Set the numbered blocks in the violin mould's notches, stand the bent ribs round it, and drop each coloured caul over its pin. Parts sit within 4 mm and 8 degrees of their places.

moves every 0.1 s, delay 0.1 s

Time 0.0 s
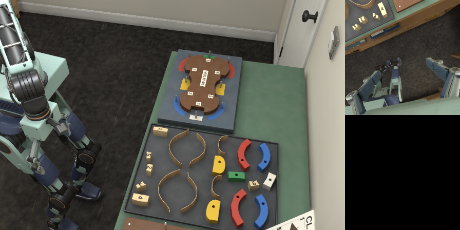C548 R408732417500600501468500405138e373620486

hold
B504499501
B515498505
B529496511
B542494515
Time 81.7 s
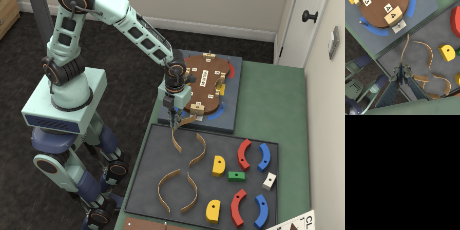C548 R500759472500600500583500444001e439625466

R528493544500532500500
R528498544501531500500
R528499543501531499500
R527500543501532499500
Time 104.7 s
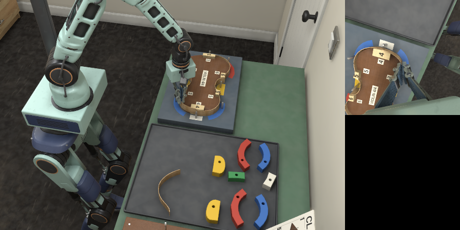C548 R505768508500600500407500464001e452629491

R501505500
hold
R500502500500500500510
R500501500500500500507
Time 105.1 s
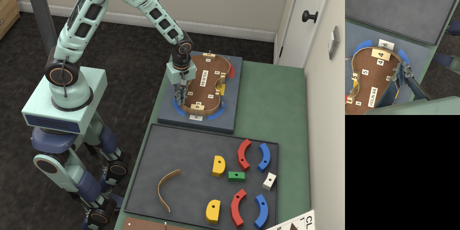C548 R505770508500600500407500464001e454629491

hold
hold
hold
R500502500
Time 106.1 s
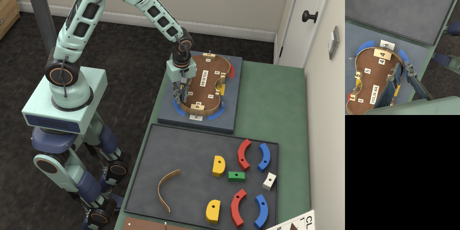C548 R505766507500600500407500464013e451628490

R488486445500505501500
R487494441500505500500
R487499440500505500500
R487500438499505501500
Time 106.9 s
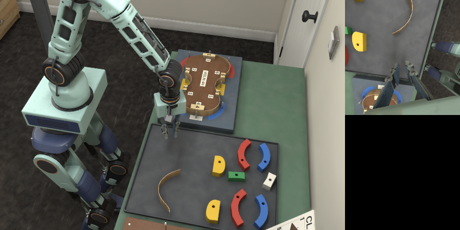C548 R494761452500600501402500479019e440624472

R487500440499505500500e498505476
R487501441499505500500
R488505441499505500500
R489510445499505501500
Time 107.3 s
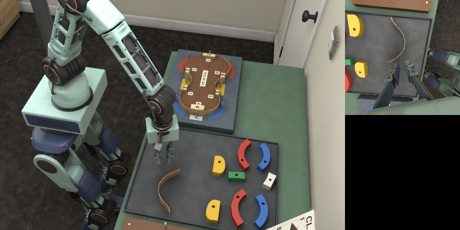C548 R488762426500600501401500487019e440627461

R491516457
R494520472499502500500
R497516487
R499509496
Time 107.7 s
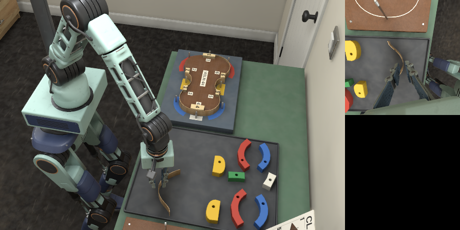C548 R485769413499600501400499491019e443631453

hold
hold
hold
hold
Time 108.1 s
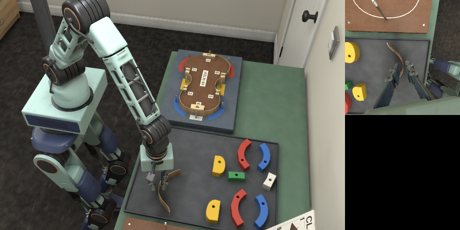C548 R485770413499600500400499491019e444632452

hold
R500505501
R500510501
R500513500
R500514500
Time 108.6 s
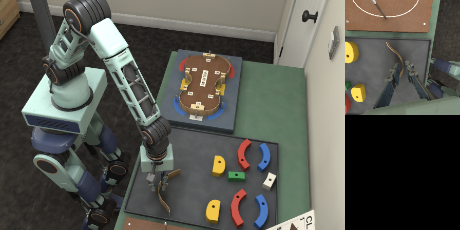C548 R485772413499600500400499490019e445633451

R500511500
R500507500
hold
hold
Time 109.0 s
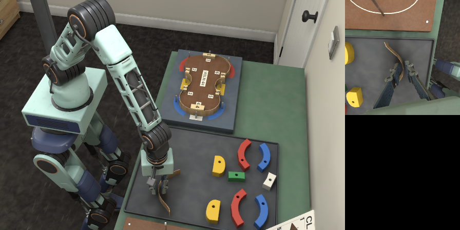C548 R485777413499600500400499490019e447636449

R500500500500500500481
R500501500
hold
hold
hold
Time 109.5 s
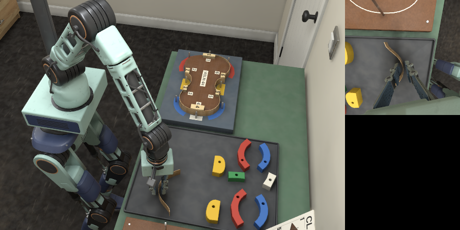C548 R485777413499600500400499490016e447636449

hold
hold
hold
hold
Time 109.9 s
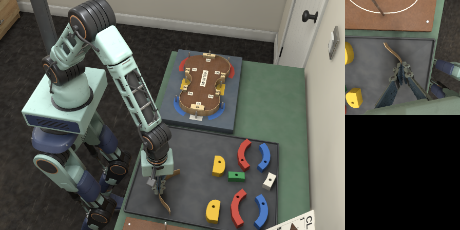C548 R485777413499600500400499490002e447636449

hold
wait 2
R500492500
R501481501
R501465507500501500500
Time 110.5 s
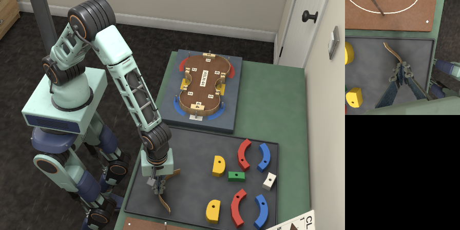C548 R485776413499600500400499490001e447635449

R502455517500502500500
R506460535500504500500
R509475552501505500500
R510489560501505501500
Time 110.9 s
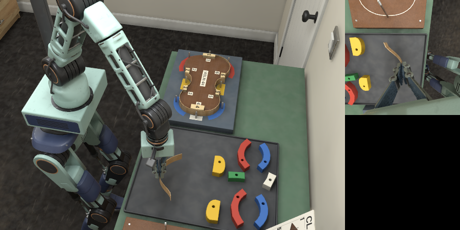C548 R487758424500600499400500495001e437625465

R510495563501506501500
R510499563501506500500
R510500564501506500500
R511500564501506500500
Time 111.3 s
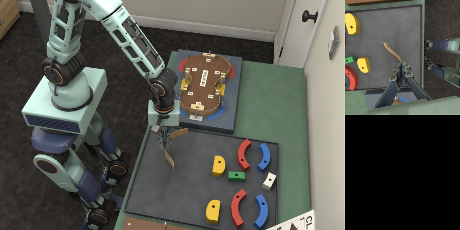C548 R491756447499600499400499502001e436622474

R511500563501506500500
R510501562501506500500
R510500562501506500500
R510500562501506500500
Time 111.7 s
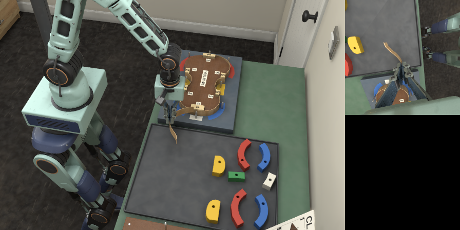C548 R495756475499600499401499511001e436621483

R511500564501506499500
R510500562501505499500e511504514
R510500563501505500500
R511500563501506500500
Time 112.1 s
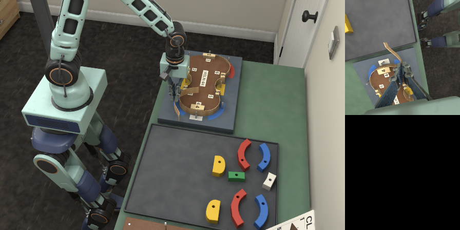C548 R500756503499600499402500520001e440622490

R511500562501506500500
R510500563501506500500
R510500563501506499500
R510500563501506499500
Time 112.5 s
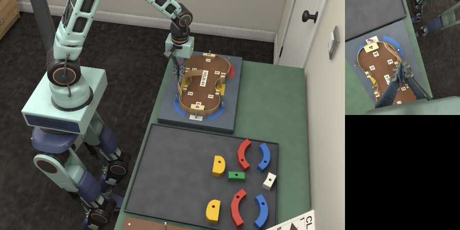C548 R504756534499600499404499530001e449628503

R510500562501506500500
R510502561501506500500
R510504559501505499500
R508506547500504499500
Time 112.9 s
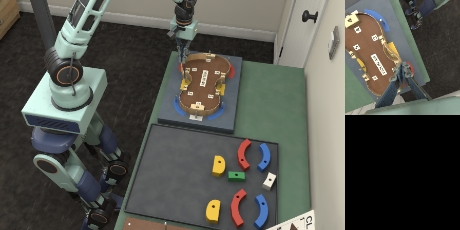C548 R508757558499600499407499537001e454634514

R506508535500503500500e512517518
R504508520501502500500e509512509
R502507507
hold
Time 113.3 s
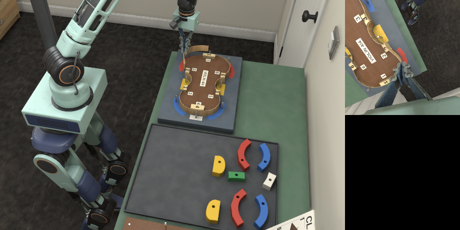C548 R511760574499600499409499542001e459641523

R500501499
hold
hold
R500501500
R500504500
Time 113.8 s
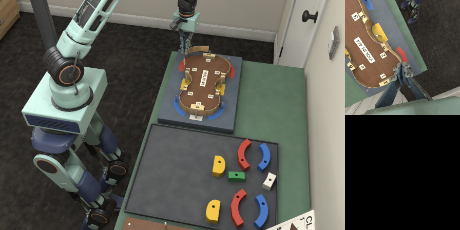C548 R511761575499600500409499542001e459642523

R500505500499501500500
R500506500
R500505500
R501505500
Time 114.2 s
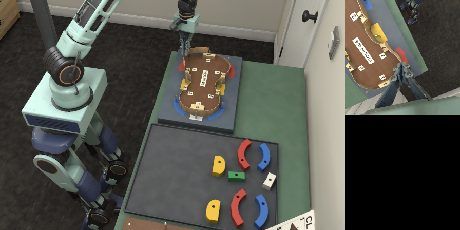C548 R511763575499600499410500543001e460643524

R501505500
R500505500
R500506500
R500506499
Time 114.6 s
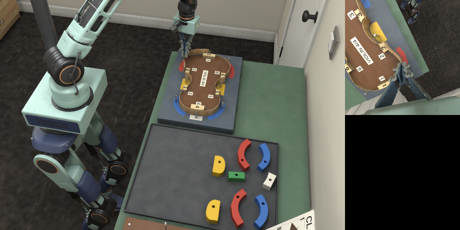C548 R511765575499600499410500543001e460644525

R501505499
R501505498
R502505498
R502505499
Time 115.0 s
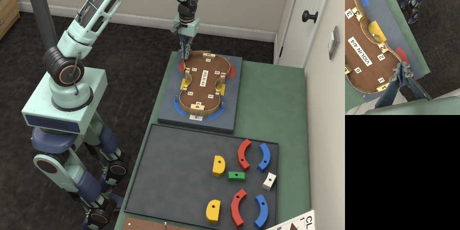C548 R511767574499600499410500543001e461645525

R502505499
R501505499
R500504499
R500503500
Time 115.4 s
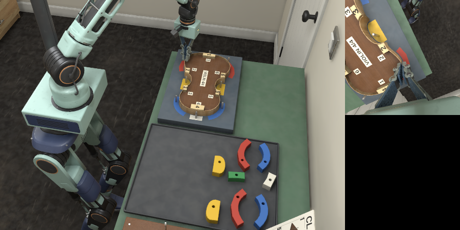C548 R512770574499600499410500543001e462646525

R500502500500500500510
R500501500500500500507
hold
hold
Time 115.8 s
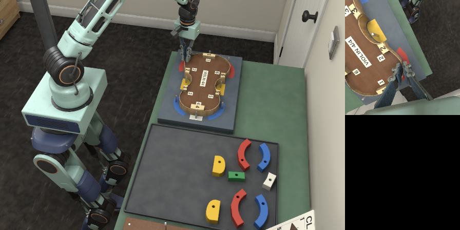C548 R512770574499600499410500543013e462646525

hold
hold
R500493499
R500485495
R502479476500499500500
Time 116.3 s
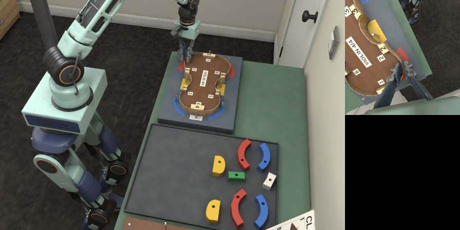C548 R512768573499600499410500543013e461644524

R504480454500498500540
R506487440501498500540
R507494434500498500540
R507499433500497501537e498488465
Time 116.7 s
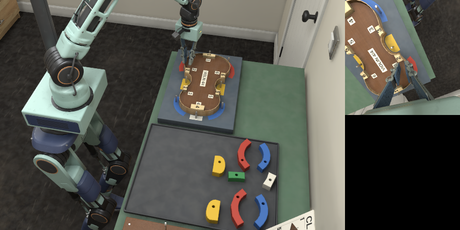C548 R514761556500600500409500541021e458637514

R506500434499497501500e499490466
R506500433499498500500
R506500434500498500500
R506500434500497500500
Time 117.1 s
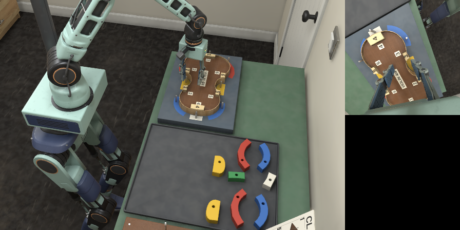C548 R517761527499600500407499537058e456632499

R507500433499497500500
R506501433499498500500
R507500434499498500500
R507500433499497500500
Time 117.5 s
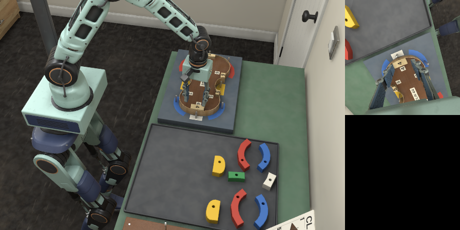C548 R520761494499600500406499533058e456631485

R506500435500497500500e502505470
R506500434500498500500e503506469
R506500433499498500500e504508471
R506500433499497500500
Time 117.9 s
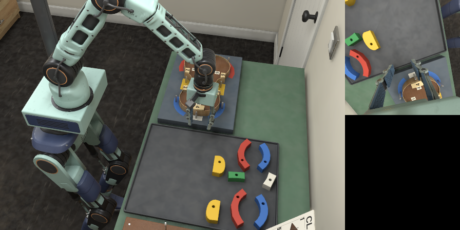C548 R523761465499600501404499529058e457633471

R506500434
R507500434500498500500
R506500434499497500500
R506500433499497500500
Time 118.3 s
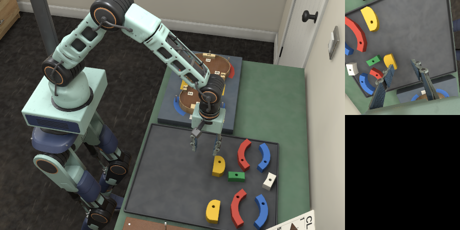C548 R525761439499600501403499526058e459638462

R506501434499498499500
R506504435500498499500
R506508438500498500500e506529466
R505515452499498500500
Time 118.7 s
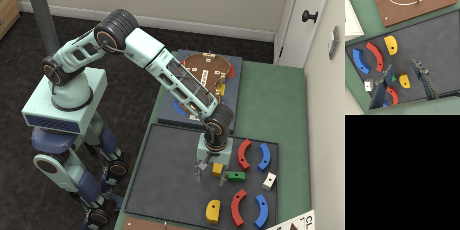C548 R528762407499600501402499522058e463651444

R503519468
R502515484
R501509495
R500504501
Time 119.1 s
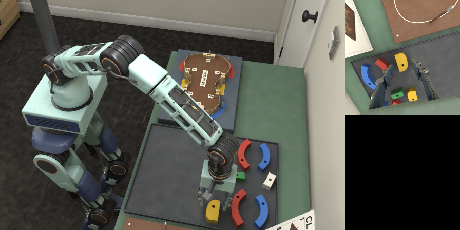C548 R530769395499600501402499520058e465658438

hold
hold
R501500500
hold
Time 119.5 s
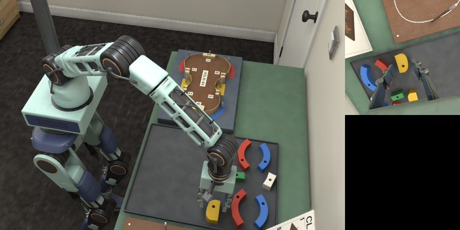C548 R530770395499600500402499520058e465658438

R500501500
R500505500
R500510500
R500515500
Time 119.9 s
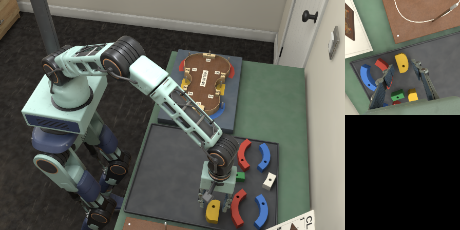C548 R530771395499600500402499520058e466659438

R500517500
R500513500
R500507500
R500504501
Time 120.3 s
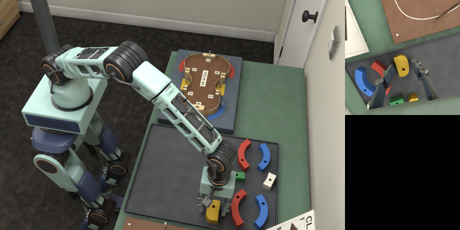C548 R530777395499600500402499520058e467662437

hold
hold
R500499499500499499472
R500500499
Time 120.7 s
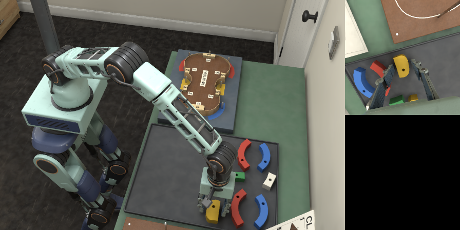C548 R530778395499600500402499520058e467662437

R500500500500500500500
hold
hold
hold
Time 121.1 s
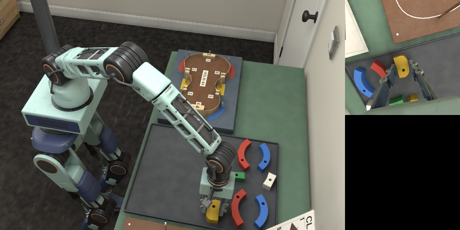C548 R530778395500600500402500520041e467662437

hold
hold
R500492500
R500481501
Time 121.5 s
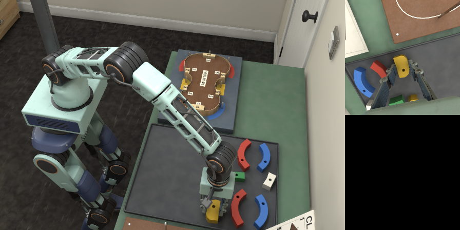C548 R530778395500600500402500520040e467661437

R501464508
R503454518
R505460537
R506475554e494474527
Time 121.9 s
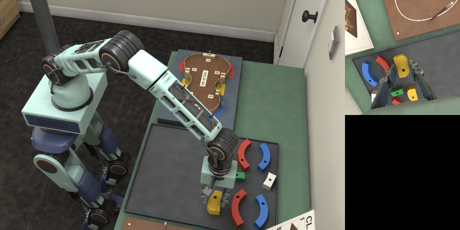C548 R530764398500600500402500520040e464654442

R508488562
R508495564
R509499565
R509500564
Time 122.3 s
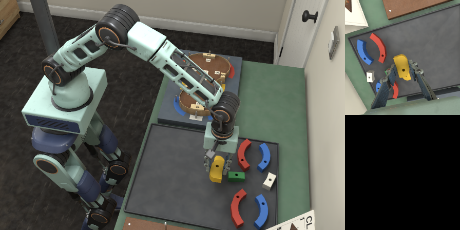C548 R534757428500600499402500520040e463642458

R508500563
R508500564
R508500565501500500500
R509500565e504498522
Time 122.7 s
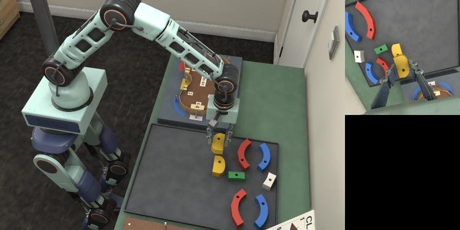C548 R537757452500600499402500520040e464639468

R509499563
R508500564
R508500564
R508500564
